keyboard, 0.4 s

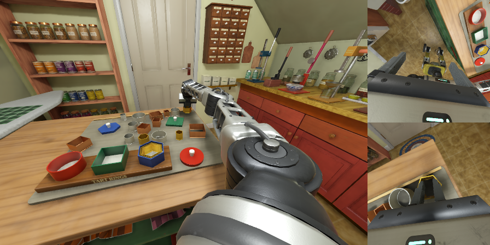R 24 327 794, -1 82 57, 100 0 2, 21. L -367 -69 -70, 0 100 0, 51 0 86, 110. Base. Head -59 30. Camera 387, 0 49 87, 100 0 0

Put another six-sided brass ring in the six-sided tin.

R> a11 r32 s37 q9 z2
